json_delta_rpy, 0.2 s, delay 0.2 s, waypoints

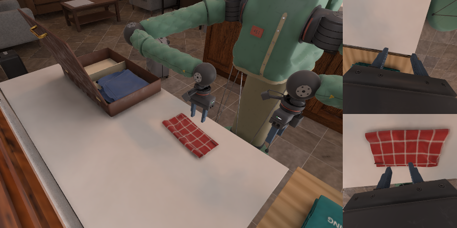R 587 -6 112, 7 3 -100, 8 -100 -3, 45. L 530 295 189, 10 -1 -99, -99 10 -10, 61. Base. Camera 1146 394 736, -52 -53 -67, -72 69 1

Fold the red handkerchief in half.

{"right": {"position": {"x": 29.6, "y": 71.7, "z": -34.6}, "rotation": {"roll": -3.1, "pitch": 2.8, "yaw": -7.3}, "grip": 0.38}, "left": {"position": {"x": -0.3, "y": -0.2, "z": -0.4}}, "base": {"forward": 0.0, "left": 0.1, "turn_left": 0.1}}
